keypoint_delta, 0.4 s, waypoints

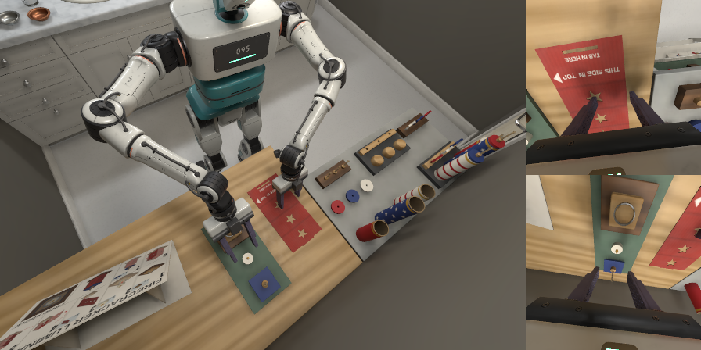R 21 760 91, 34 82 -46, 81 0 59, 66. L 198 887 302, 16 96 -21, 79 0 61, 76. Base. Camera 1762, 9 91 41, 99 -10 0

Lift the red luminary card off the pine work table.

R500501499501499501501499501 L500505499495500498505500505 B500500500
